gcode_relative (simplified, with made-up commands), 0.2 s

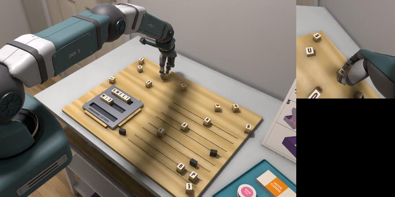R 751 149 851, -26 -2 -97, 95 15 -26, 18, tips 15 24 125, 15 70 126, 6 44 74. Base. Camera -41 -484 1627, 54 50 -68, 67 -74 -1

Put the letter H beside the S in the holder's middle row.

G91 G1 X0.2 Y0.0 Z-7.1
